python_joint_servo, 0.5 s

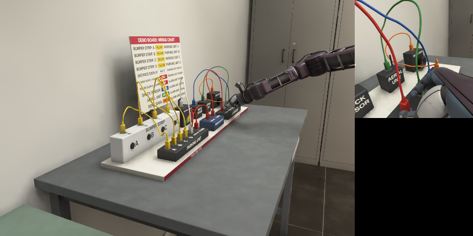R joints 49 73 -75 71 13 -53 162, 504 -629 74, 71 -26 -65, -27 -96 9, 17, tips 14 18 104, 13 59 106, 5 37 57, -8 35 51, -19 34 46. Torso joints 671. Base. Camera 829 766 396, -6 -96 -26, -100 7 -1
arm.servo_j([0.860, 1.271, -1.305, 1.245, 0.222, -0.929, 2.827])
arm.gripper.move(0.017)
arm.move_thumb(0.014, 0.018, 0.104)
arm.move_index(0.013, 0.059, 0.106)
arm.move_middle(0.005, 0.037, 0.057)
arm.move_ring(-0.008, 0.035, 0.051)
arm.move_little(-0.019, 0.034, 0.046)
torso.move(0.671)
base.move(0.000, 0.000, 0.000)

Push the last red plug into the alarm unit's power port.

arm.servo_j([0.881, 1.607, -1.234, 1.755, 0.372, -1.119, 2.789])
arm.gripper.move(0.016)
arm.move_thumb(0.013, 0.020, 0.104)
arm.move_index(0.013, 0.060, 0.106)
arm.move_middle(0.005, 0.037, 0.062)
arm.move_ring(-0.008, 0.034, 0.055)
arm.move_little(-0.018, 0.033, 0.050)
